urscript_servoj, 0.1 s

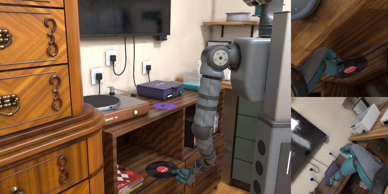R joints 27 53 -24 110 -87 21 -121, 512 -112 975, 19 98 -2, 98 -19 1, 96, tips 15 -12 123, 21 106 124, 4 106 125, -13 107 122, -28 104 102. L joints -5 11 -40 53 -53 -53 -57, 300 268 440, 70 70 -14, 10 10 99, 0, tips 16 -39 124, 23 -50 125, 4 -51 125, -13 -51 122, -27 -50 110. Torso joints 600. Camera -871 538 1140, 96 -10 -25, -10 -99 0
servoj([0.4648, 0.9290, -0.4136, 1.9165, -1.5225, 0.3650, -2.1158]) # right
rq_move(0) # right
set_thumb([0.015, -0.012, 0.123]) # right
set_index([0.021, 0.106, 0.124]) # right
set_middle([0.004, 0.106, 0.125]) # right
set_ring([-0.013, 0.107, 0.122]) # right
set_little([-0.028, 0.104, 0.102]) # right
servoj([-0.0822, 0.1848, -0.6991, 0.9235, -0.9285, -0.9263, -0.9876]) # left
rq_move(255) # left
set_thumb([0.016, -0.039, 0.124]) # left
set_index([0.023, -0.050, 0.125]) # left
set_middle([0.004, -0.051, 0.125]) # left
set_ring([-0.013, -0.051, 0.122]) # left
set_little([-0.027, -0.050, 0.110]) # left
set_torso([0.600])

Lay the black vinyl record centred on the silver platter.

servoj([-0.0892, 0.1889, -0.6973, 0.9428, -0.9231, -0.9327, -0.9975]) # left
set_thumb([0.020, -0.073, 0.106]) # left
set_index([0.019, -0.031, 0.116]) # left
set_middle([0.005, -0.042, 0.120]) # left
set_ring([-0.012, -0.044, 0.119]) # left
